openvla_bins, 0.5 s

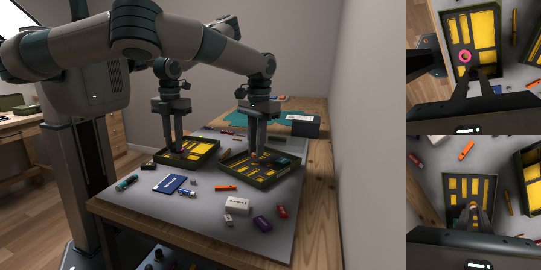R 168 51 712, 3 94 34, -55 -26 79, 22. L -98 38 770, 4 94 34, 89 12 -43, 29. Base. Camera 1180, -4 -94 -34

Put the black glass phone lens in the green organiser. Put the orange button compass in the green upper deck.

129 147 134 127 130 127 0 128 149 135 128 128 128 0 128 128 128
